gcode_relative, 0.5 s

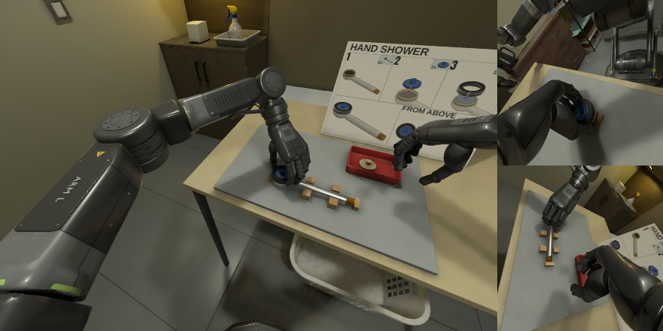R 495 -230 137, 0 0 -100, 70 71 0, 30, tips 15 24 124, 20 69 125, 4 69 125, -13 69 121, -28 71 110. L 522 28 47, -1 -1 -100, 73 68 -1, 55, tips 16 -12 125, 20 -82 126, 4 -82 126, -12 -75 122, -28 -77 109. Base. Camera 172 19 430, 67 20 -71, 23 -97 -5

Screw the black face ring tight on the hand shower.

T1 G91 G1 X0.0 Y0.0 Z0.0 A0.0 B0.0 C0.0 S30.3
T2 G91 G1 X-0.9 Y5.6 Z35.6 A0.0 B0.0 C0.0 S82.1
T2 M100 (thumb) -0.5 16.9 0.1
T2 M100 (index) 0.0 -15.6 0.1
T2 M100 (middle) -0.1 -15.5 0.2
T2 M100 (ring) 0.0 -20.2 0.1
T2 M100 (little) -0.1 -18.6 -2.9
